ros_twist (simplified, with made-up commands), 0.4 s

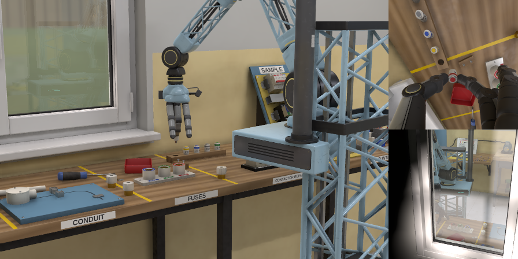R 663 29 138, 0 0 -100, -86 51 0, 17, tips 0 -22 175, 30 106 171, 0 18 178, -30 106 171. Camera -1004 1473 547, 72 -67 -18, -68 -73 0

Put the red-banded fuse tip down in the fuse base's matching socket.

twist: {linear: {x: -0.176, y: 0.137, z: 0.004}, angular: {x: -0.01, y: 0.01, z: 0.03}}
gripper: {position: 0.002}
thumb: {thumb_x: 0.000, thumb_y: 0.000, thumb_z: 0.000}
index: {index_x: 0.000, index_y: -0.002, index_z: 0.001}
middle: {middle_x: 0.000, middle_y: 0.000, middle_z: 0.000}
ring: {ring_x: 0.000, ring_y: -0.015, ring_z: 0.008}
